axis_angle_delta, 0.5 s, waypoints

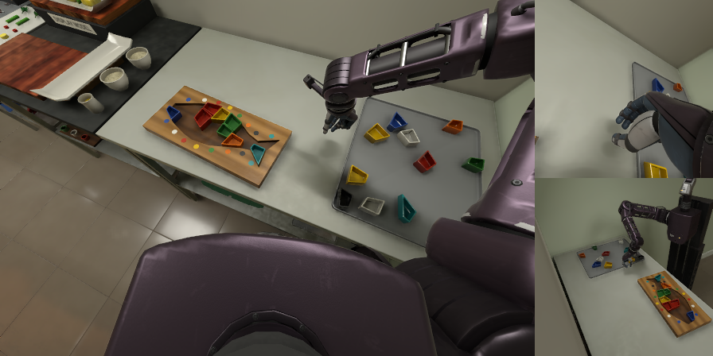R 482 -141 79, -12 14 -98, 65 -74 -19, 14, tips 12 26 104, 20 53 105, 6 53 105, -8 34 56, -18 33 50. Base. Camera 111 5 504, 41 4 -91, 11 -99 0

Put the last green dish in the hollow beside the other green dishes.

position: 1.1 -21.0 -0.1; rotation: 0.12 0.07 -0.99 29.6; gripper: 1.5; thumb: 0.0 -0.1 0.0; middle: 0.0 0.0 0.0; ring: 0.0 0.0 0.0; little: 0.0 0.0 0.0
base: 0.0 0.0 0.0
